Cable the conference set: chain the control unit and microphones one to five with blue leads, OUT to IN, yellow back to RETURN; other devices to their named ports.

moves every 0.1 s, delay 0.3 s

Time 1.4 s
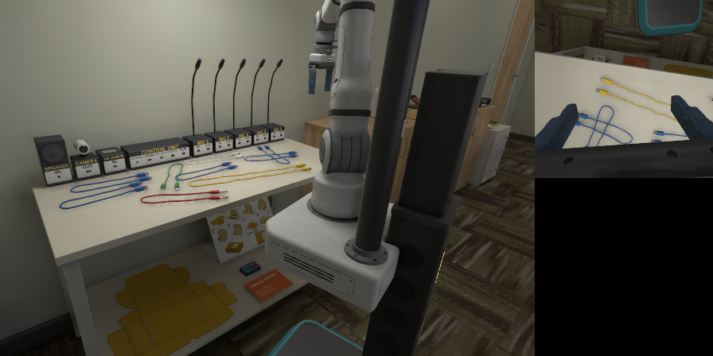C523 R549538551500600499440499420110e551459460

hold
R500502500
R500508500e500508500
R500515500e500517500
R500522500e500522500
R500526500e500522501
R500525500e500521501
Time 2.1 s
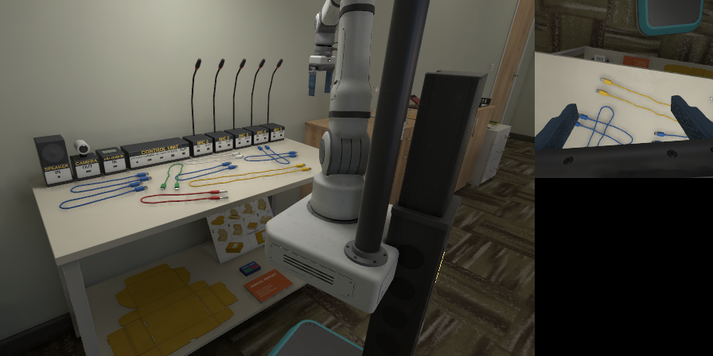C523 R549541551500600499440499420110e551463460

R500522500e500520500
R500519500e500520500
R500520500e500520500
R500520500e500520500
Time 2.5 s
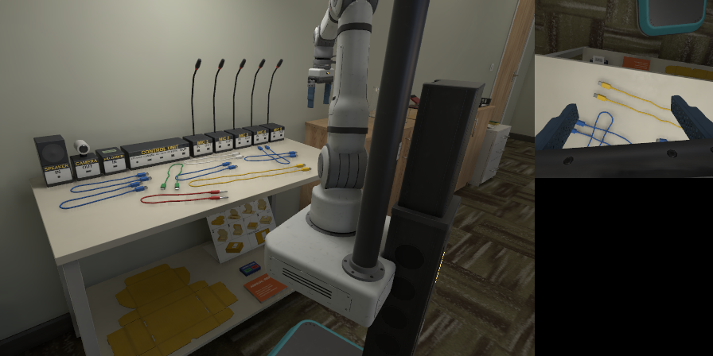C523 R549552551500600499440499420110e551472461

R500519500e500520500
R500518500e500520499
R500515500e500520499
R500509500e500515498
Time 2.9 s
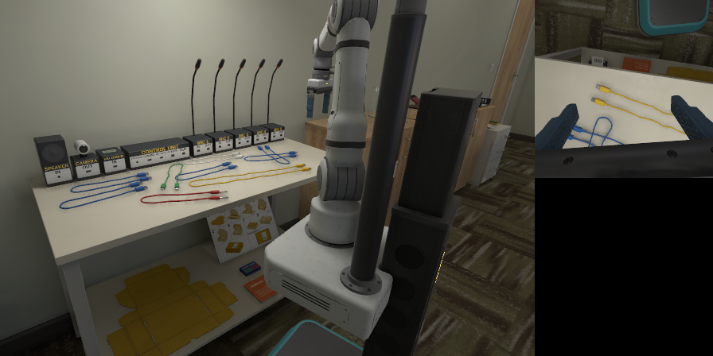C523 R549561551500600499440499420110e551480461

hold
hold
R500500500
hold
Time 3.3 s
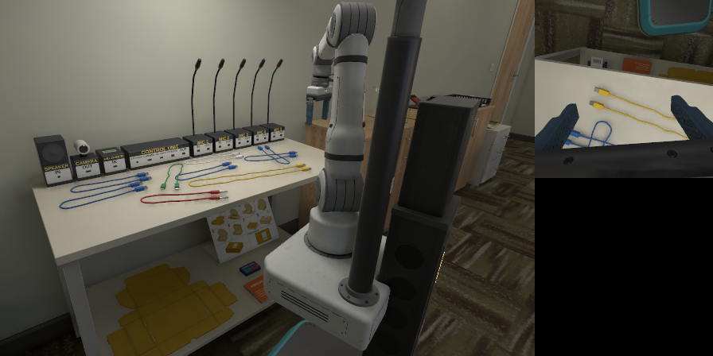C523 R549565551500600499440499420110e551487460

hold
B500500502
B501500507
B503500515
B504500526
R499500500 B505500536
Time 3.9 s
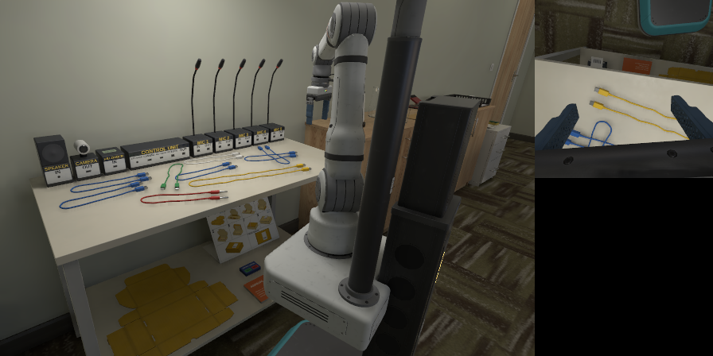C523 R549565551500600499440499420110e551486460

R499500500 B507500546
B508501555
B509501565
R500500500 B510501572
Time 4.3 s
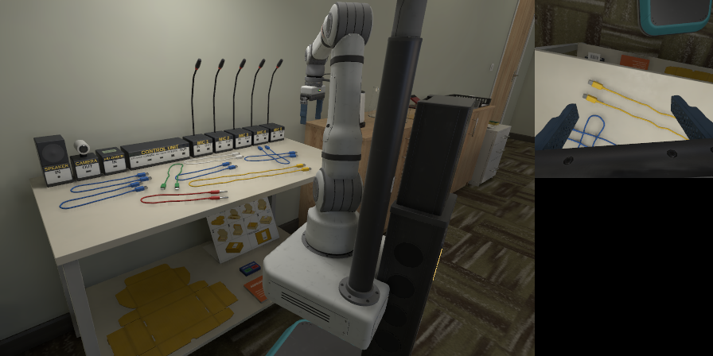C523 R538565551500600499447499415110e547486461

B512502580
B512501587
R500500500 B513502594
B514503600
